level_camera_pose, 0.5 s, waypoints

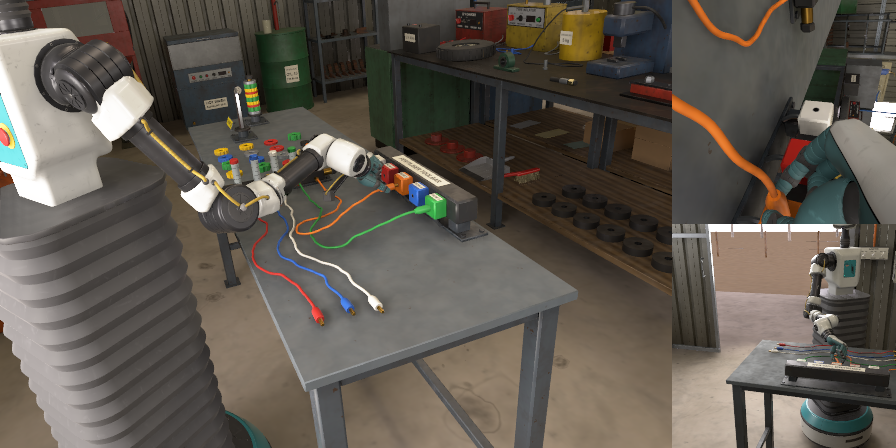R 78 542 1285, 70 67 25, -34 0 94, 5, tips 16 32 123, 16 59 125, 7 45 62, -10 43 56, -22 42 50. Base. Camera 1474, -4 44 89, 100 9 0
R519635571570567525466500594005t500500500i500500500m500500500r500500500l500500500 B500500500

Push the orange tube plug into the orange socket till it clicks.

R522635572569567527464500593000t503535483i507466481m500500501l500500501
